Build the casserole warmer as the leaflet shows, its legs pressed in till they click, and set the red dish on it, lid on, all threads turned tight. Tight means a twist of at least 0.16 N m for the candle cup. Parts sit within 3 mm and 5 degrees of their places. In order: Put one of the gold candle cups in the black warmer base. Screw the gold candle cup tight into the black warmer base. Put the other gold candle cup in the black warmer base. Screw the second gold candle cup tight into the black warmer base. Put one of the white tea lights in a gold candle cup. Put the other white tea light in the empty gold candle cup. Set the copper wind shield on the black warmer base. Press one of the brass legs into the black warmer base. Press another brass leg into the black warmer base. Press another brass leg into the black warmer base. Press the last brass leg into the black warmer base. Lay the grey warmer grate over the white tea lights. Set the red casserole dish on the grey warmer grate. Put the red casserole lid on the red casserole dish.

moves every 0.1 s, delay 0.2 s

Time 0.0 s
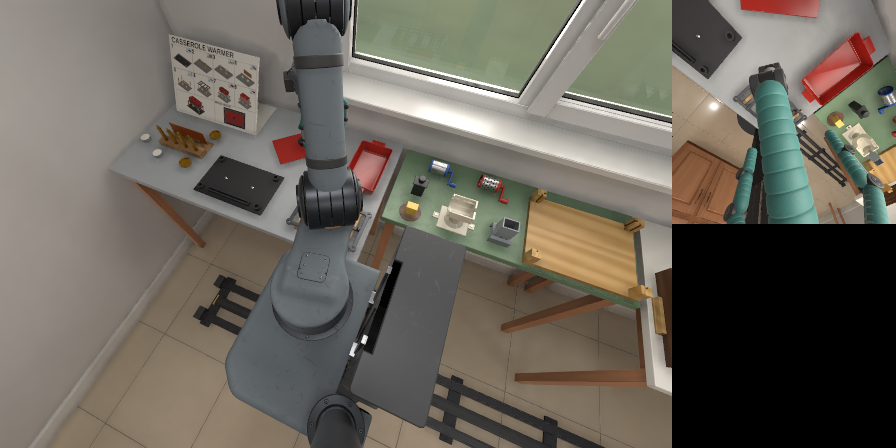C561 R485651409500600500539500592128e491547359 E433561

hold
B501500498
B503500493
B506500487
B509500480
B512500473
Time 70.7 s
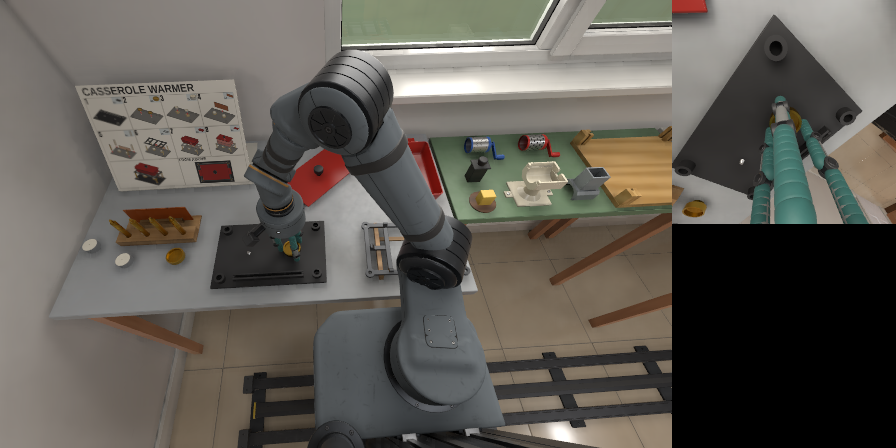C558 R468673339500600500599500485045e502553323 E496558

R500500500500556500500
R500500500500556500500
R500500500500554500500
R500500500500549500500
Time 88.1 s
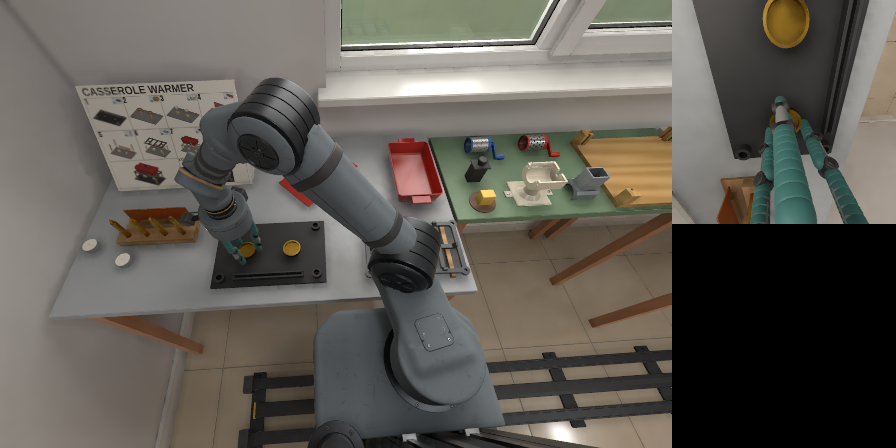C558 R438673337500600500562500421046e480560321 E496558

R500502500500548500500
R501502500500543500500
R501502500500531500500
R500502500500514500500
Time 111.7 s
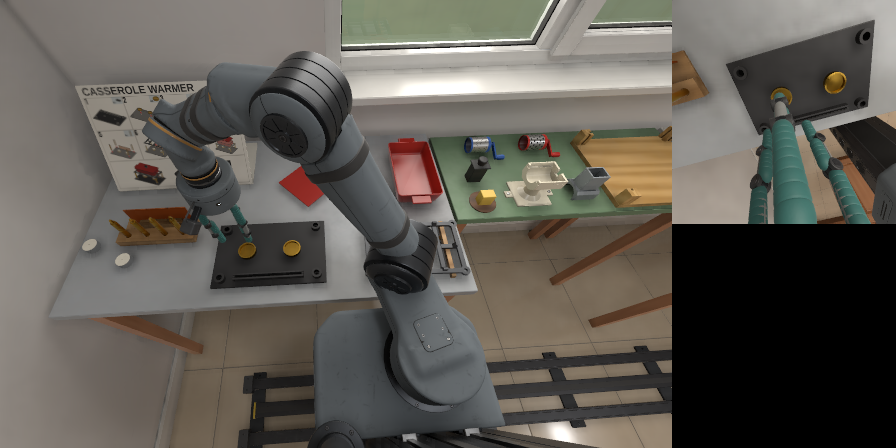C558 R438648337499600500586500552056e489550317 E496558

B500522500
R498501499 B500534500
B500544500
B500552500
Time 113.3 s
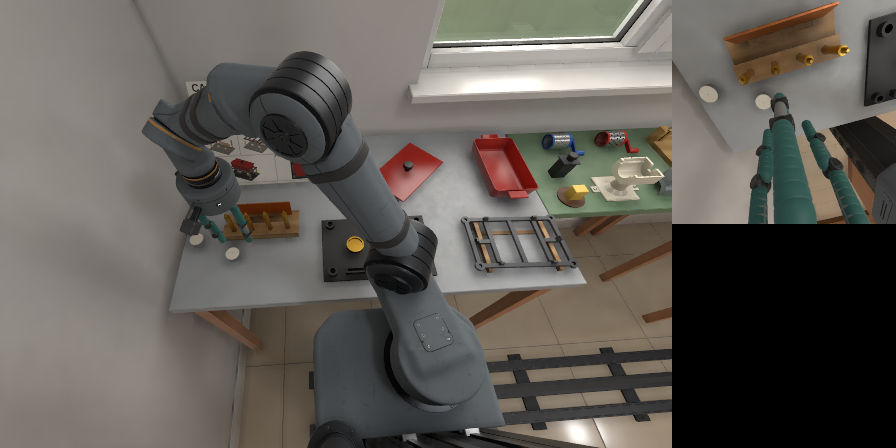C558 R439648337500600500586500552056e490550317 E496558

hold
hold
hold
R499502500500497500500
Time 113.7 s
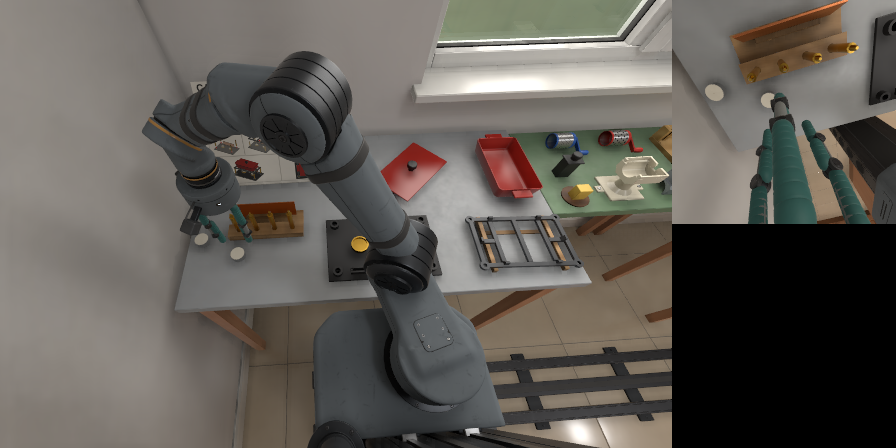C558 R438648337499600500586500552056e489550317 E496558

R498505500500493500500
R495509499500487500500
R493513499500481500500
R491517499500474500500
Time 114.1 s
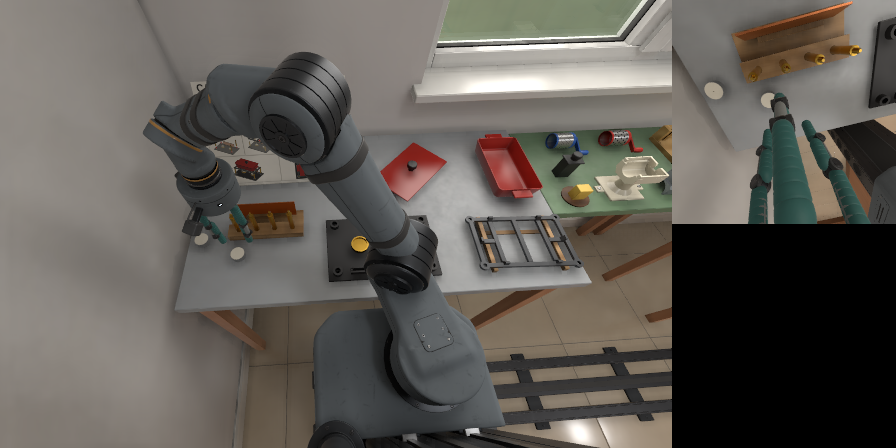C558 R438650337499600500581500558056e488551318 E496558

R490519499500470500500
R491519499500472500500
R492517499500475500500
R493515499500480500500
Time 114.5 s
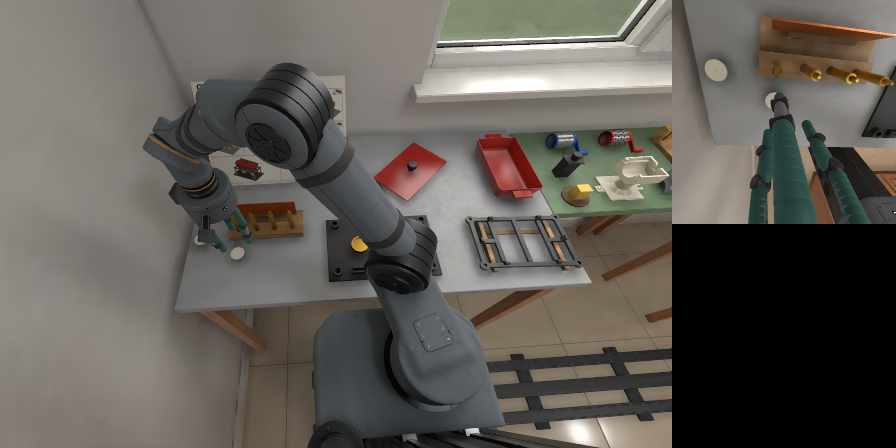C558 R434657336500600500552500585056e482556319 E496558

R495513499500485500497
R497510500500491501500
R499507500500496501500
R500504500500498500500
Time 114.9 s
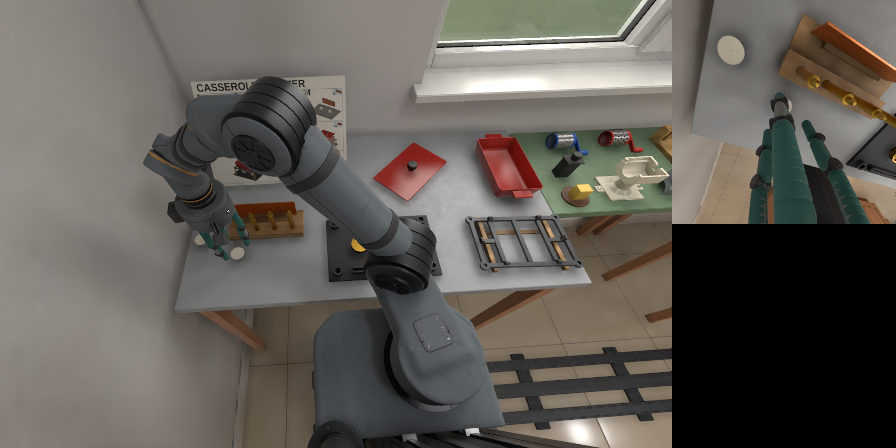C558 R431663336501600500528500596056e479559319 E496558

hold
hold
hold
hold
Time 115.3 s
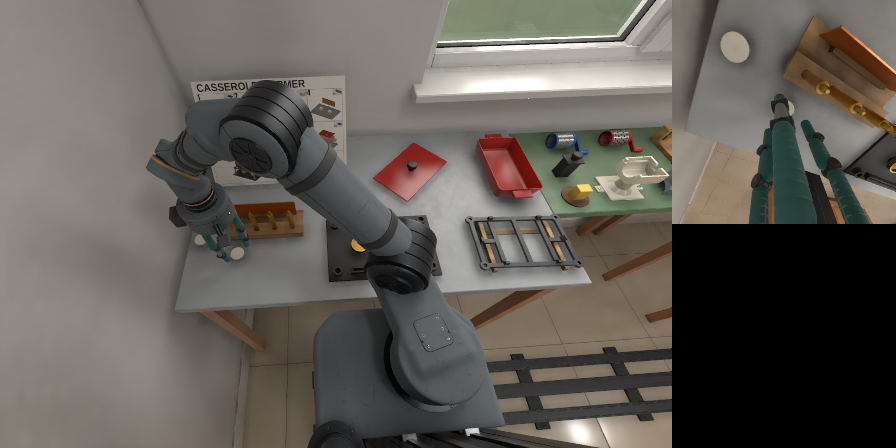C558 R431665336500600500524500597053e478559320 E496558

hold
R500505500
R501511500
R501517500
R500520500
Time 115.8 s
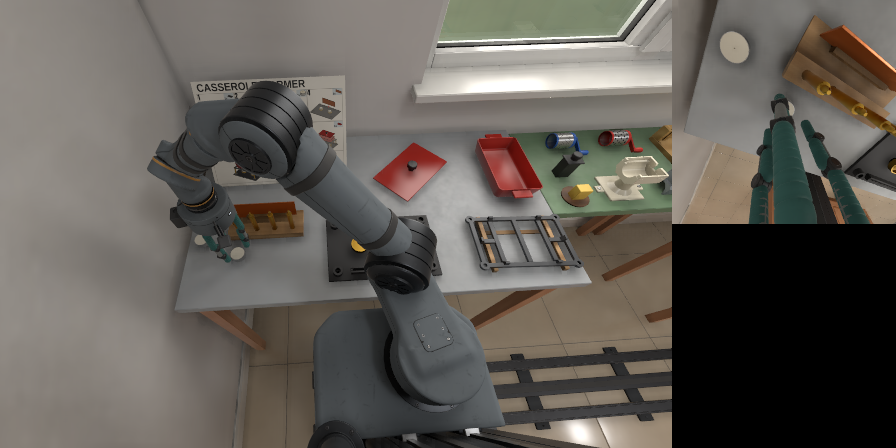C558 R431667336500600500524500597053e478560320 E496558

R500516500
R500510500500500501479
R500504500
R500502500
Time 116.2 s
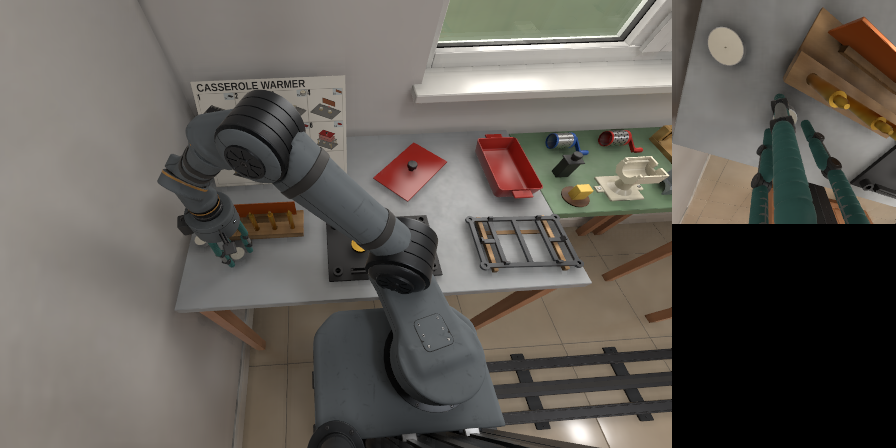C558 R431674336500600500524500597052e475563321 E496558

hold
hold
R501494500
R505486501
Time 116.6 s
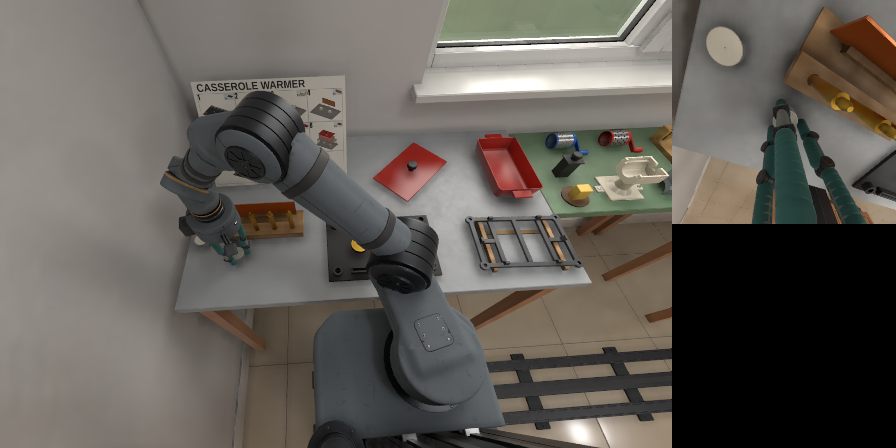C558 R431675336500600500524500597037e475564321 E496558

R516479501
R528475502
R539478502500500499500
R547486503
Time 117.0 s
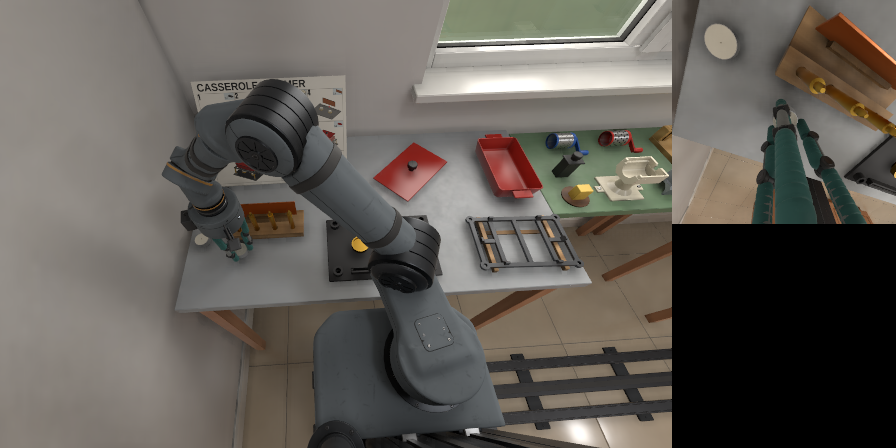C558 R436668336499600500524500597037e480560321 E496558

R550493503
R551497503
R551499503
R551499503
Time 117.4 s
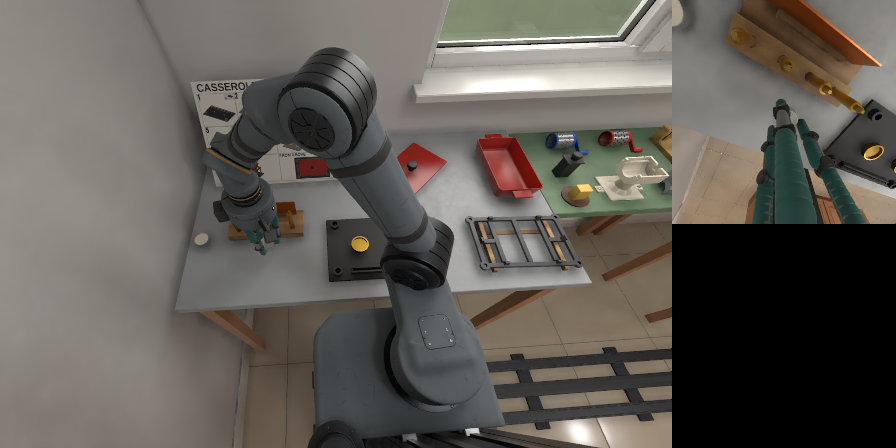C558 R459662338499600501524500597036e500549320 E496558

R551499503
R551500503
R551500503
R551500503
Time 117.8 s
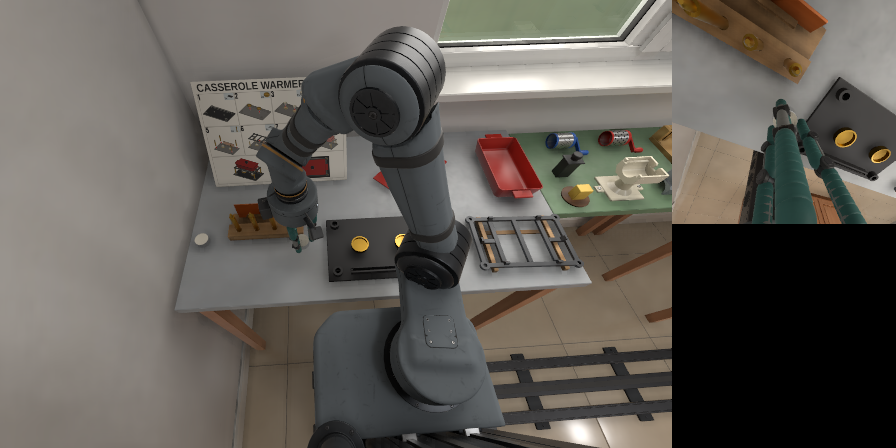C558 R479662339499600500524500597036e513546319 E496558

R550500503
R548500503e537499495
R542500503e535501495
R534500502e526501496
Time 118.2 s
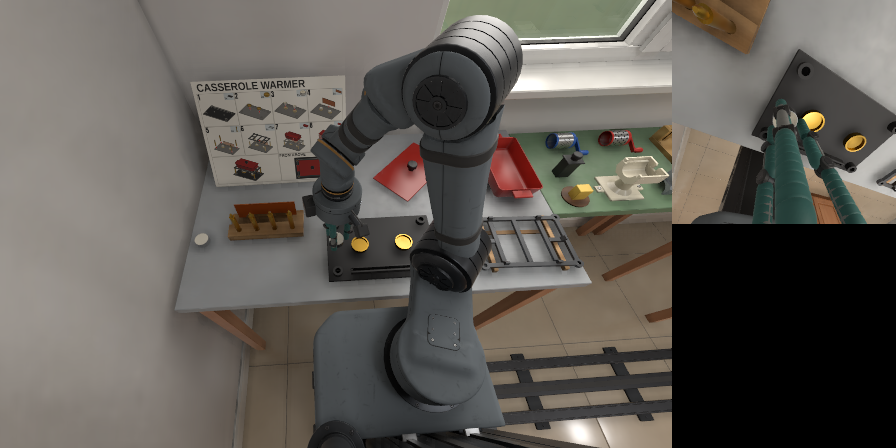C558 R501662340499600500524500597036e529542318 E496558

R522502501e515501498
R511504501e507503500
R504504500e502503501
R501503500e500503501
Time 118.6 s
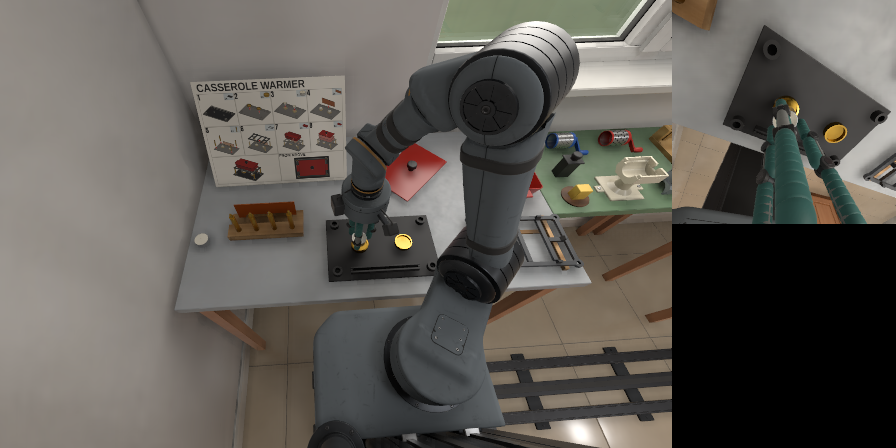C558 R514663341500600500524500597036e541543316 E496558

hold
hold
R500500500
hold
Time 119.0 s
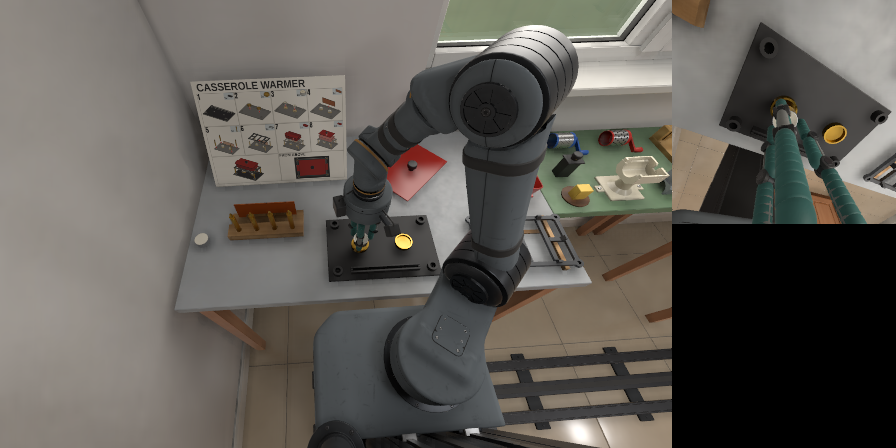C558 R515664341500600500524500597036e542544316 E496558

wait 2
R500505501
R500510502
R500511501
R500510501
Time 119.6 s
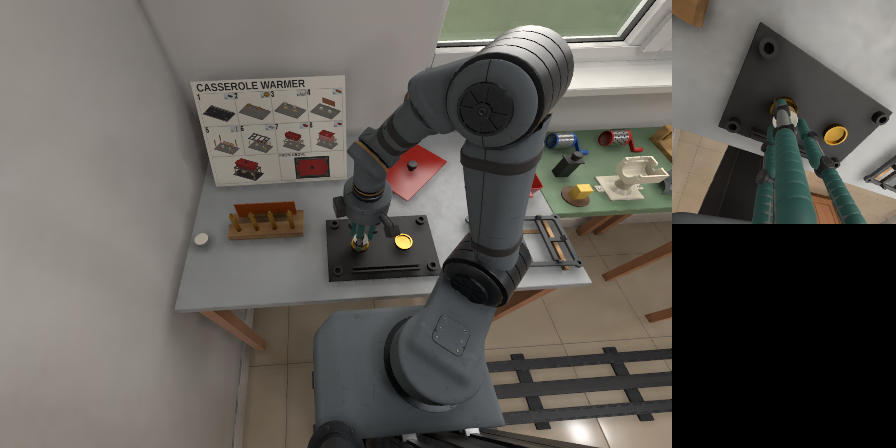C558 R515665342500600500524500597036e541544317 E496558

R500507500
R500504500
hold
hold
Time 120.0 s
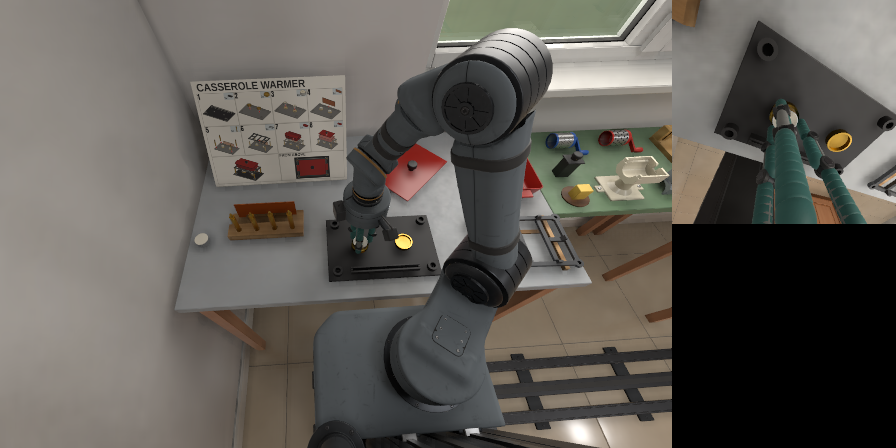C558 R515669342500600500524500597036e538546319 E496558

hold
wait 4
R500500500500500500514
hold
hold
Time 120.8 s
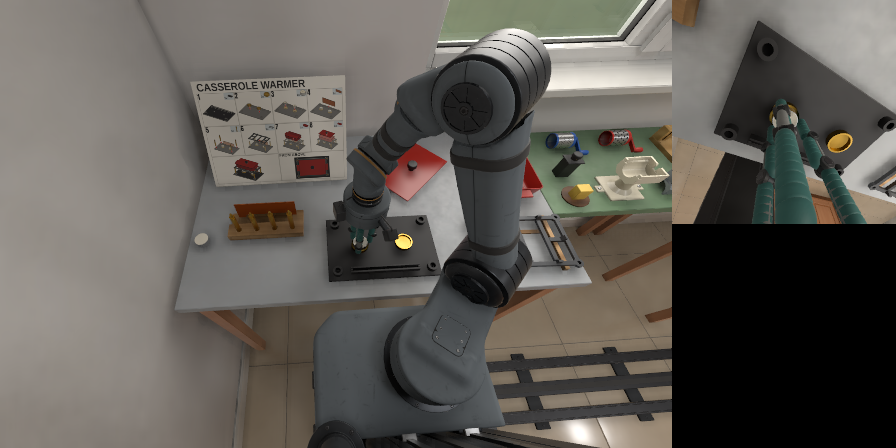C558 R515669342500600500524500597037e538546319 E496558

hold
hold
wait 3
R500493500
R500486500500500500503
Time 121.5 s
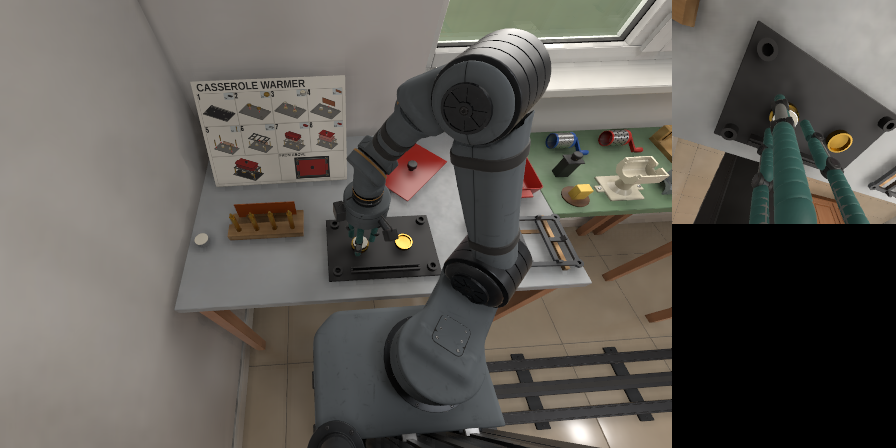C558 R515669342500600500524500597051e538546319 E496558

R498482499500498500500
R494482497500495500500
R482487491500493500500
R470493484500491500500
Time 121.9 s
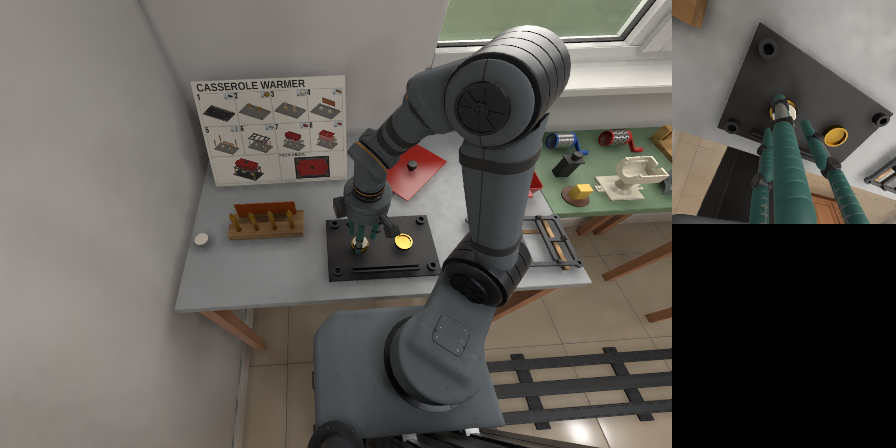C558 R514663341500600500522500598054e542543315 E496558

R460496479500489500500
R455498477499488500500
R454500476499489500500
R454500475499489500500
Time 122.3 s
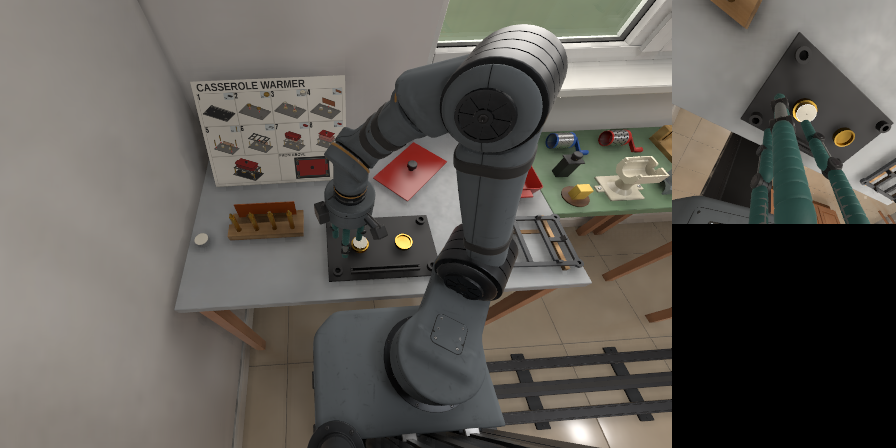C558 R502660335500600501510499600054e537543313 E496558

R454500475500488500500
R453500476500488501500
R453500479499489501500
R452500482499488501500
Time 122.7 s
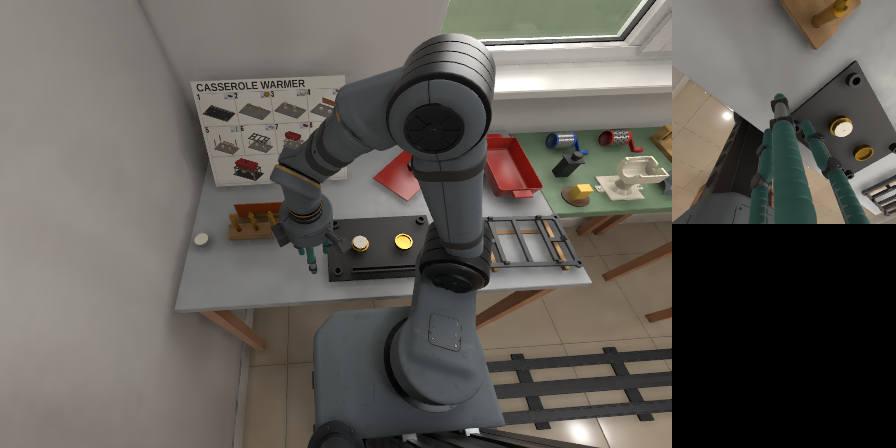C558 R479660323501600501489500599054e518545311 E496558

R451500490500487501500
R450500499500487501500
R450500510500488501500
R452500520500488501500
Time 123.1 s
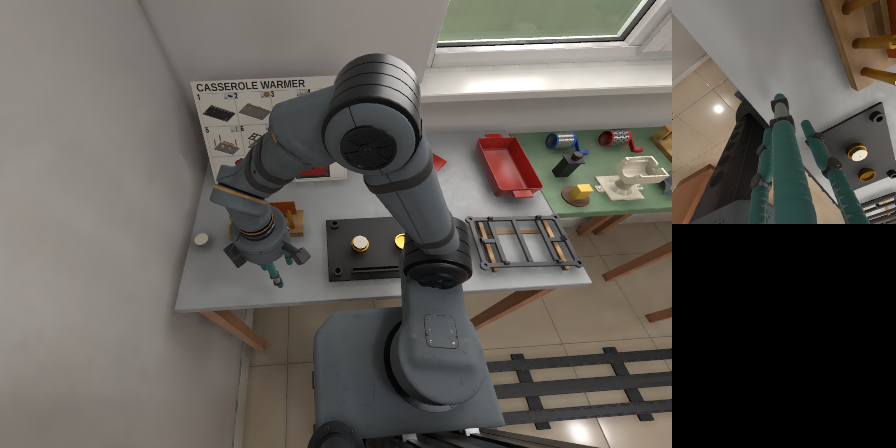C558 R461659317501600500473500596054e505548310 E496558

R454500525500488501500
R456501528500488501500
R456501529501488501500
R456500529501489502500
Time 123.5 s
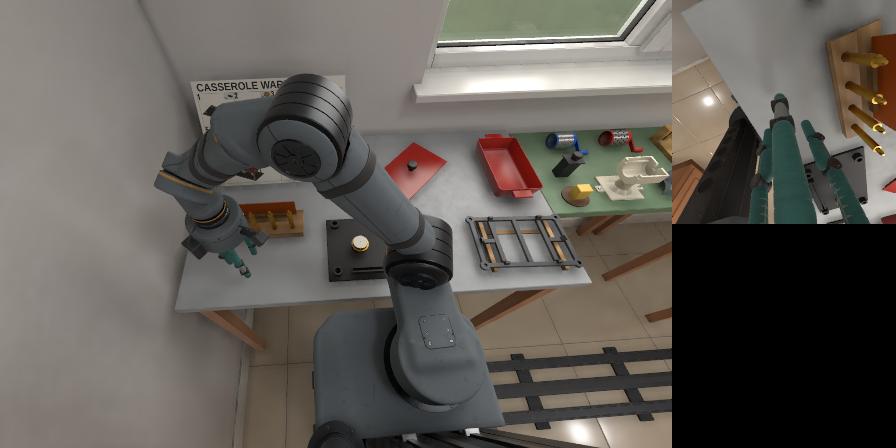C558 R437659325501600499454501589054e484557316 E496558

R457500529501489502500
R458500529501489501500
R461501526501490501500
R467503522501491501500
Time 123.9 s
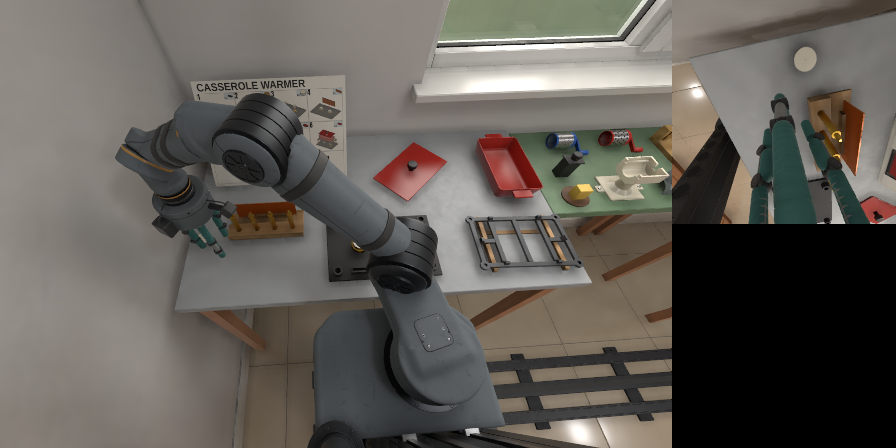C558 R418659338501600499439501579054e468568322 E496558

R477506516501493501500
R486508510501495501500
R493509505501497501500
R498509502
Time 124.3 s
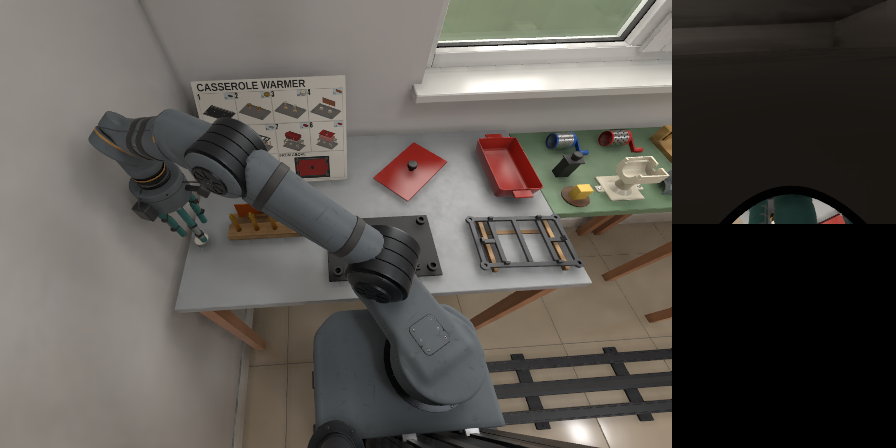C558 R406661346501600499430501572054e459576324 E496558

R500506500
R500502500
hold
hold
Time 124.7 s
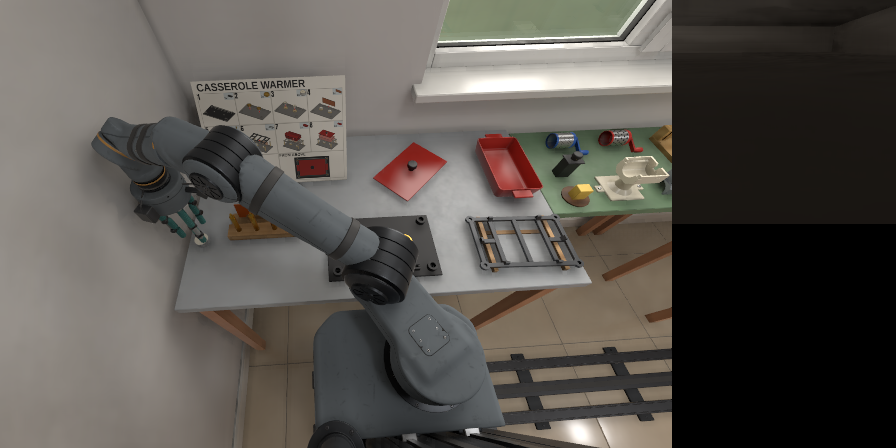C558 R404665347500600500428501570054e458579325 E496558

R506497496
R514493491
R527487484
R536483479
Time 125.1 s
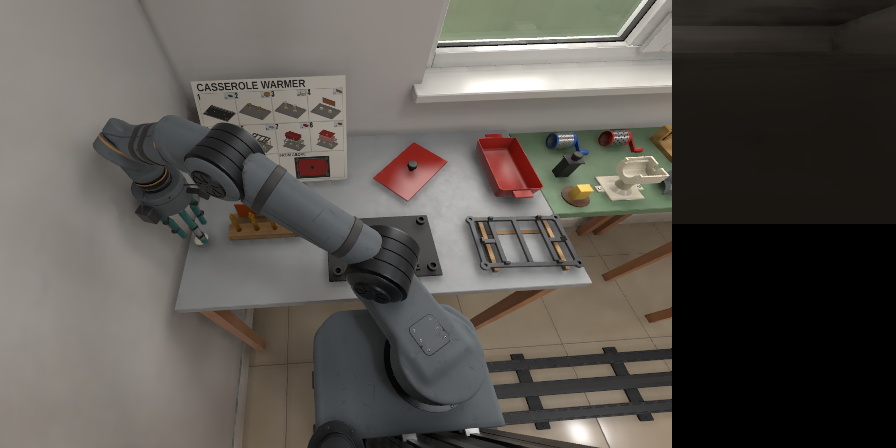C558 R406664346500600500428500570054e459578324 E496558

R537483478e537472491
R532485480
R523490487
R514495492
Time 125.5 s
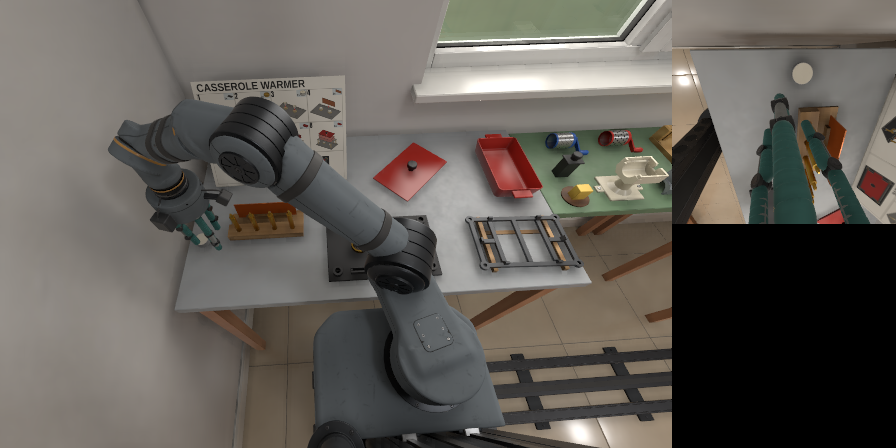C558 R422656336499600501428499570054e476563320 E496558

R506498496
R502499498
hold
hold
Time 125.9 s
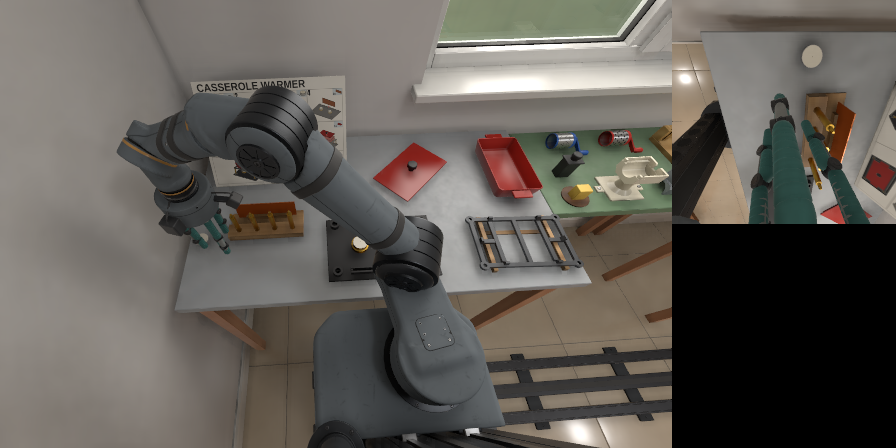C558 R426655334500600500428500570054e480561319 E496558

B500499501
B500498508
B500495520
B500492535
B500489548
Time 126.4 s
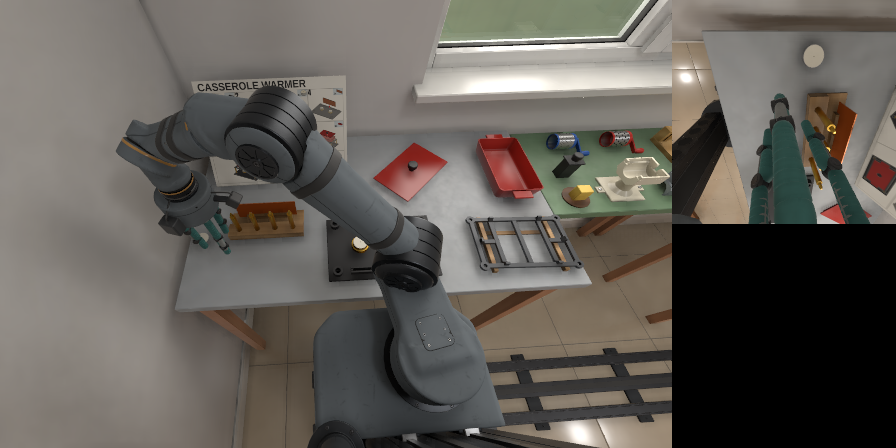C558 R426655334500600500428500570054e479561319 E496558

B499487559
B498486566
B498485571
B497485571
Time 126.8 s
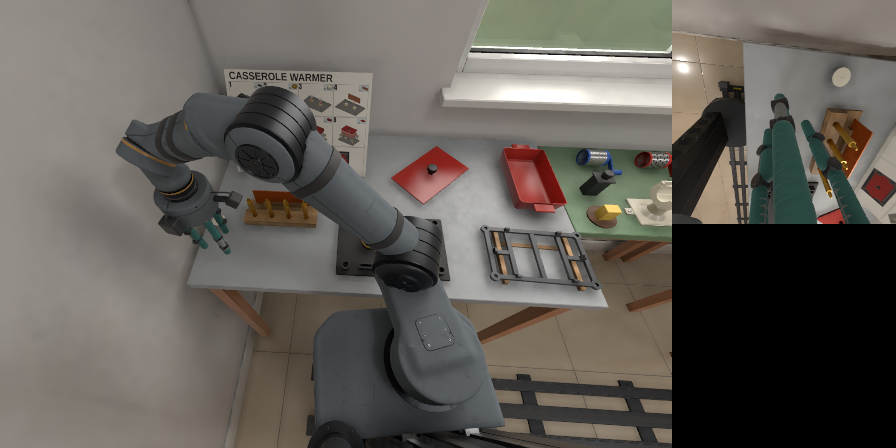C558 R426655334500600500428500570054e479561319 E496558

B496485569
B496487563
B495489555
B496491544
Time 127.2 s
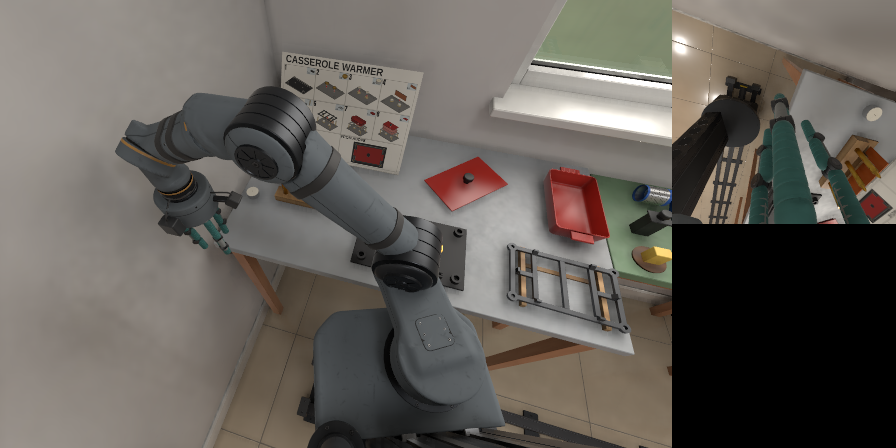C558 R426655334500600500428500570054e479561319 E496558

B497494531
B498497516
hold
hold
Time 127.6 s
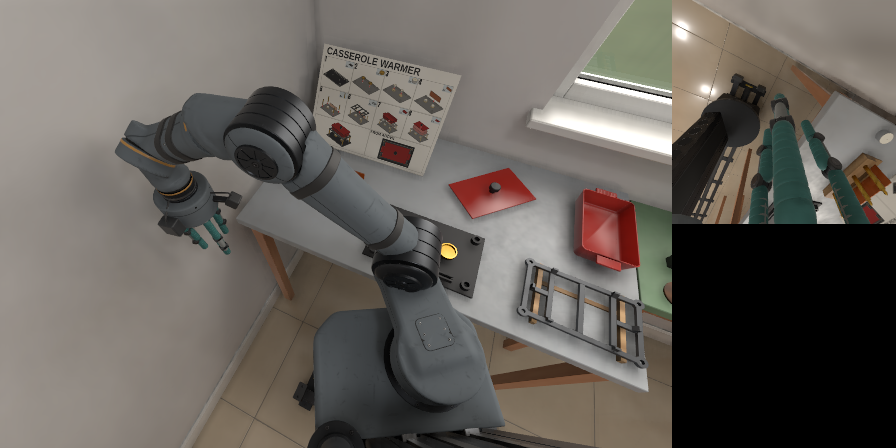C558 R426655334500600500428500570054e479561319 E496558

hold
hold
R505500505
R511500513
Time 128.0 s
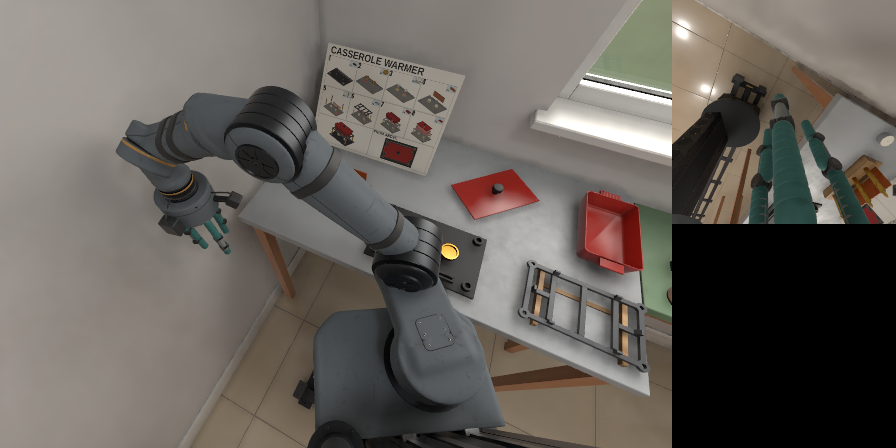C558 R426655334500600500428500570054e479561319 E496558

R520500523
R528500531500500501500
R534500537
R535499539
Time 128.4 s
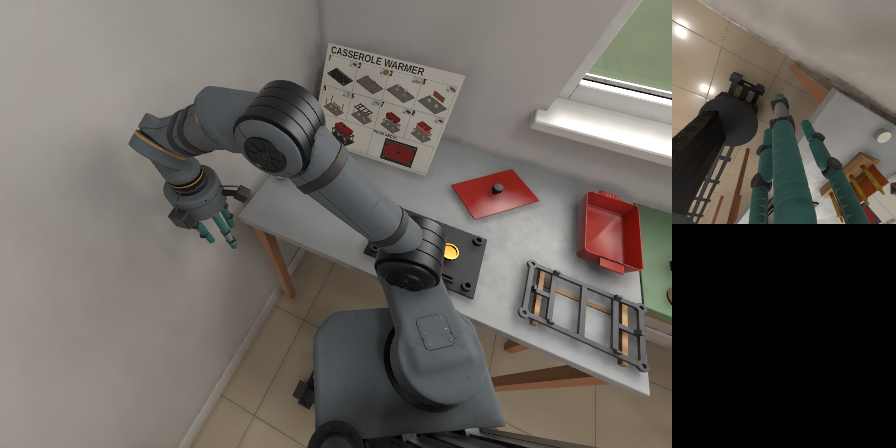C558 R431655340500600500428500570054e483560322 E496558

R532500541501500500500
R529500544
R524500547501500501500
R518500549
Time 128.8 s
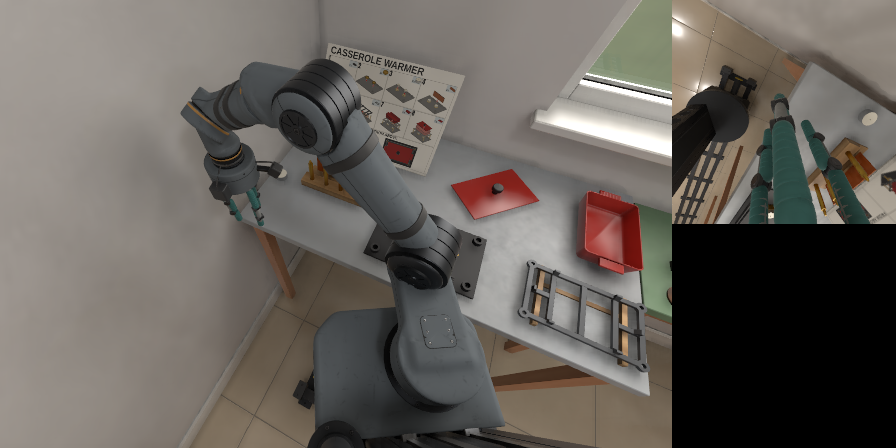C558 R447655359499600500428499569054e495558332 E496558

R511500552
R505501553
R501502553501500501500
R500502552
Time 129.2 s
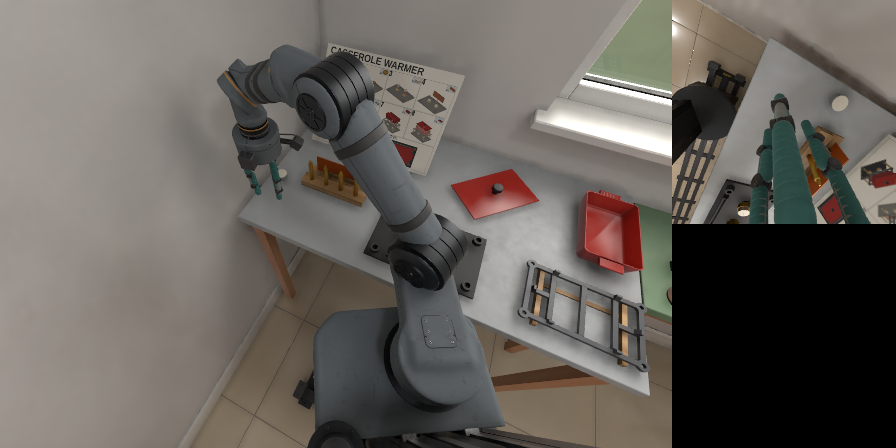C558 R453655378498600500428498569054e497562341 E496558

R500504547
R499508540
R499515525502500501500
R499520511
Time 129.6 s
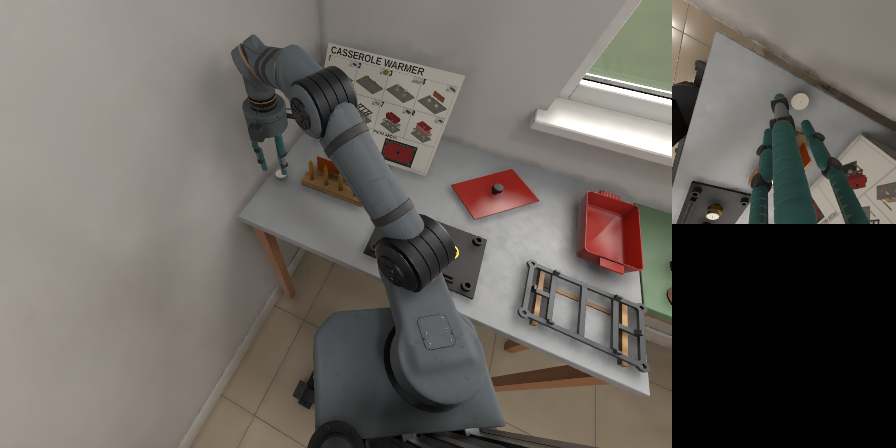C558 R454656400497600500428498569054e493575354 E496558

R500518504
R498513501
R499507500
hold
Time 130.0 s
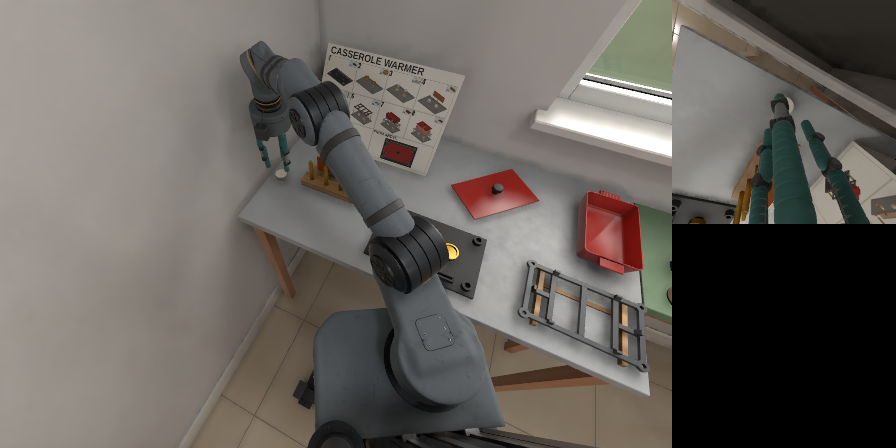C558 R454663407496600501428496569054e491583359 E496558

R500499500
hold
R499501500
R499506500
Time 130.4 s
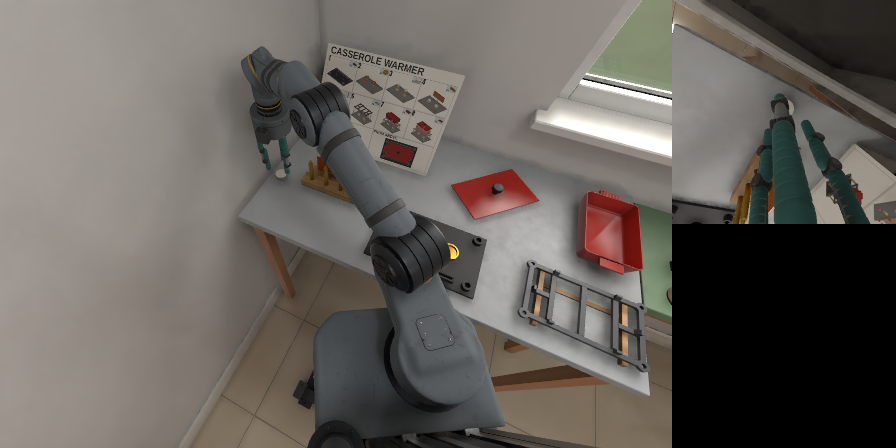C558 R454665408496600502428496569054e491583359 E496558

R499511500
R499517500
R499521501500501500500
R500517501
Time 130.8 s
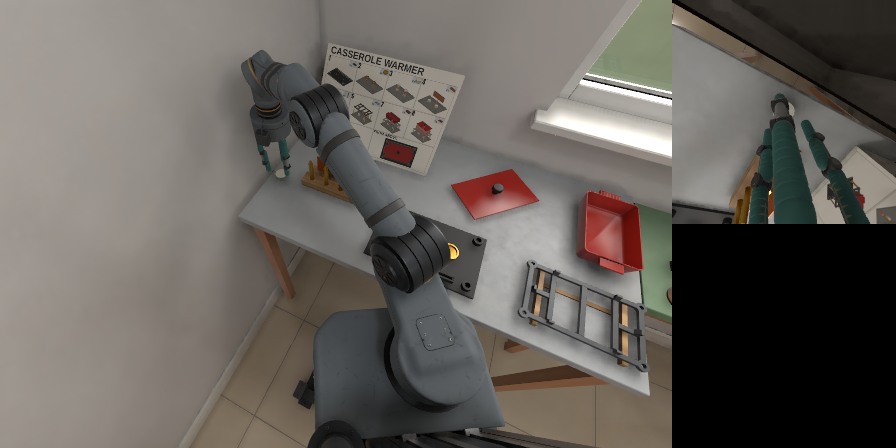C558 R454667408496600502428496569054e491584359 E496558

R499510501501500500478
R500505500
R500502500
hold
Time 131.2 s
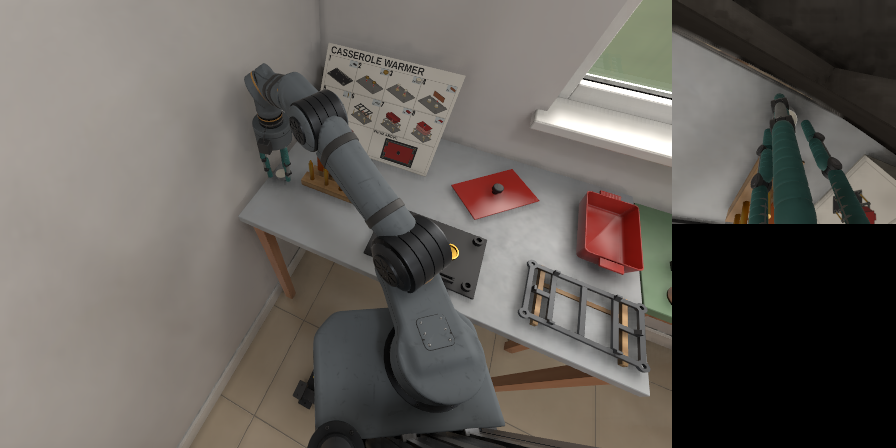C558 R453675408496600502429496570051e490588360 E496558

hold
R500500500
hold
hold
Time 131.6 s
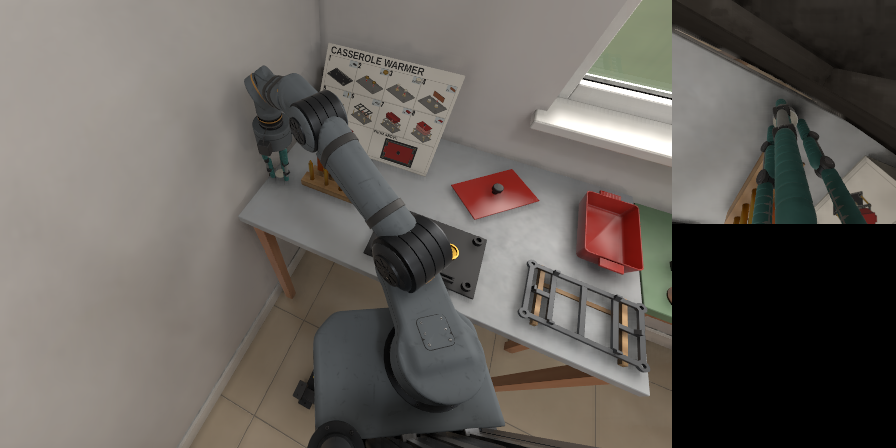C558 R454675408496600502429496570037e490588360 E496558

hold
R501493500
R503484498500502500500
R509473494499507500500
R515465491499511500500
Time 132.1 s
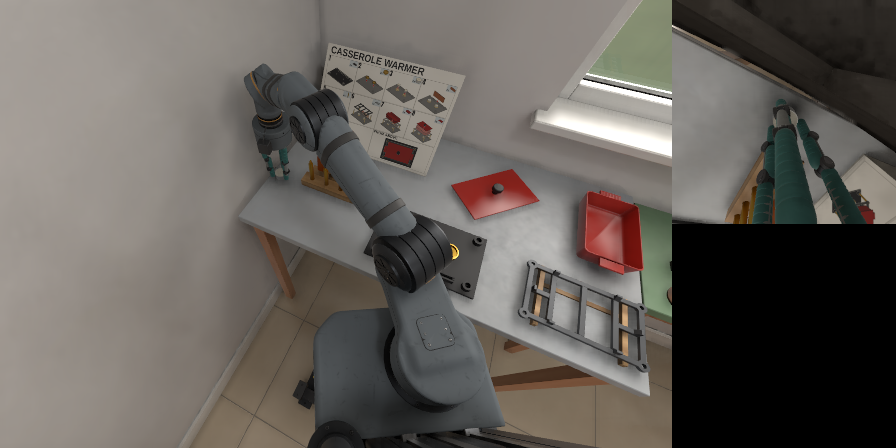C558 R454672407496600503429496571036e491585359 E496558

R520458488499514500500
R524456486498516500500
R528458483498518499500
R533464480498518499500e529470482
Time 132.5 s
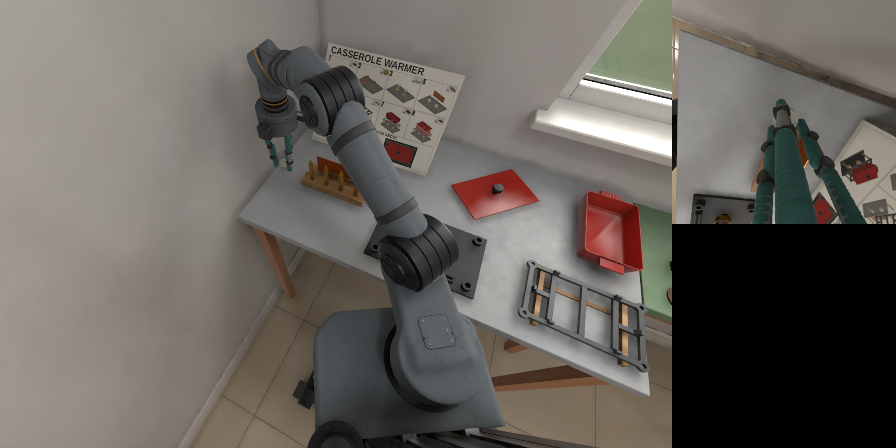C558 R462654403496600503445495584037e499570354 E496558

R538473476498518499500
R543482474498518500500
R545491473497518500500
R547497472497517499500
